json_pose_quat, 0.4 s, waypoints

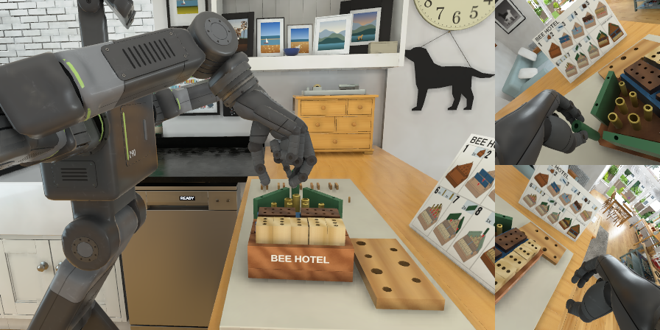R 417 -294 264, 0 0 -100, 100 2 0, 28, tips 15 25 125, 23 68 125, 6 68 126, -10 40 66, -21 39 60. L 468 96 169, 1 -7 -100, -100 4 -1, 13, tips 16 -31 125, 21 -60 126, 4 -60 125, -10 -40 66, -21 -39 60. Base. Camera 408 -805 404, -8 97 -23, 100 7 -2
{"right": {"position": [0.417, -0.294, 0.264], "rotation": [0.001, -0.700, -0.714, 0.002], "gripper": 0.028, "thumb": [0.015, 0.025, 0.125], "index": [0.023, 0.068, 0.125], "middle": [0.006, 0.068, 0.126], "ring": [-0.010, 0.040, 0.066], "little": [-0.021, 0.039, 0.060]}, "left": {"position": [0.468, 0.096, 0.169], "rotation": [0.020, 0.694, -0.719, 0.030], "gripper": 0.013, "thumb": [0.016, -0.031, 0.125], "index": [0.021, -0.060, 0.126], "middle": [0.004, -0.060, 0.125], "ring": [-0.010, -0.040, 0.066], "little": [-0.021, -0.039, 0.060]}, "base": [0.000, 0.000, 0.000]}

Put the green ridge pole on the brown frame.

{"right": {"position": [0.417, -0.295, 0.264], "gripper": 0.029, "ring": [-0.009, 0.040, 0.066], "little": [-0.022, 0.039, 0.060]}, "left": {"position": [0.468, 0.097, 0.166], "gripper": 0.000, "thumb": [0.016, -0.044, 0.121], "index": [0.020, -0.054, 0.124], "middle": [0.005, -0.055, 0.123], "ring": [-0.010, -0.040, 0.067], "little": [-0.021, -0.038, 0.060]}}
